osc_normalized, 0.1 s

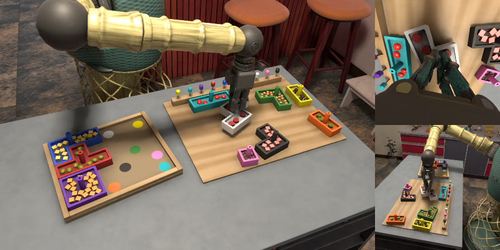R 701 -71 83, -1 0 -100, 82 -57 -1, 10. Base. Camera 1127 -778 748, -49 53 -69, 73 69 2

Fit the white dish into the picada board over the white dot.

[-0.052, -0.076, 0.049, -0.012, -0.002, -0.028, 0.89, 0.000, 0.000, 0.000]
